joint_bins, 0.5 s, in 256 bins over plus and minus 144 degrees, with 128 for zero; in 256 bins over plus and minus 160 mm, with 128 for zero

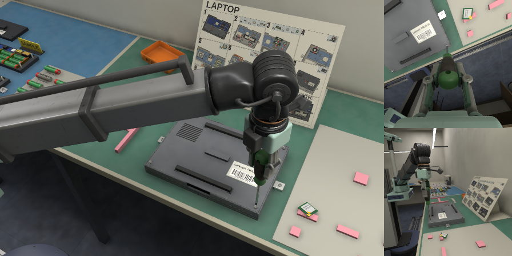R joints 65 104 187 187 0 -103 138, 387 -737 210, 0 0 -100, -40 -92 0, 31. Torso joints 577. Base. Camera -59 -847 820, 58 35 -74, 46 -88 -6

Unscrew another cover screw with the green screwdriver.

128 128 128 128 128 128 128 58 128 128 128 128
